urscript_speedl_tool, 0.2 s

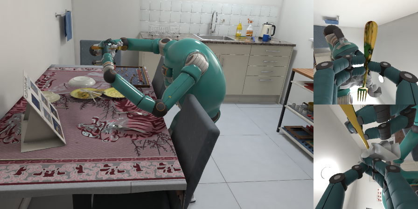R -224 294 1562, 66 -29 -69, 35 94 -6, 0, tips 0 -4 145, 12 4 148, -12 4 148. L -277 306 1521, -27 -43 86, 13 -90 -41, 4, tips 0 12 130, 12 -9 131, -12 -8 131. Base. Camera 690, 2 38 92, 100 -6 0

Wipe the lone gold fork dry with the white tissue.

speedl(in_tool([0.089, -0.017, -0.027, -0.02, 0.25, -0.23]), a=5) # right
rq_move(255) # right
set_thumb([0.000, 0.023, -0.015]) # right
set_index([0.000, -0.022, -0.012]) # right
set_middle([0.000, -0.019, -0.013]) # right
speedl(in_tool([0.000, 0.000, 0.000, 0.00, 0.00, 0.00]), a=5) # left
rq_move(254) # left
set_thumb([0.000, 0.000, 0.000]) # left
set_index([0.000, 0.000, 0.000]) # left
set_middle([0.000, 0.000, 0.000]) # left
set_base([0.000, 0.000, 0.00])
